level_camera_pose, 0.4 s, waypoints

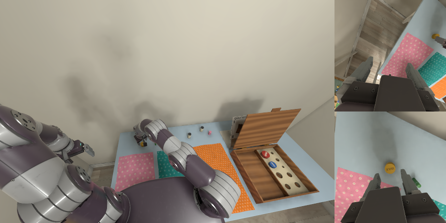R -209 846 463, -9 99 11, 76 0 65, 58. L -449 594 226, 0 100 0, 89 0 46, 94. Base. Camera 927, 0 72 69, 100 0 0
R448712366491599511576500565058 L388649307500600500589500546094 B500500500

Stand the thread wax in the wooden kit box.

R447725367491599511576500565053
